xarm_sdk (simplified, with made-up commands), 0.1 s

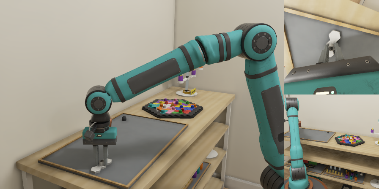R 738 227 32, 0 0 -100, 98 17 0, 18. Camera 433 1058 511, 18 -95 -26, -98 -19 0
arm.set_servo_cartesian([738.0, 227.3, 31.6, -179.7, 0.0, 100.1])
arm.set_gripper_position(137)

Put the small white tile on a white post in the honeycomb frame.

arm.set_servo_cartesian([737.7, 227.3, 35.1, -179.8, -0.1, 100.1])
arm.set_gripper_position(4)
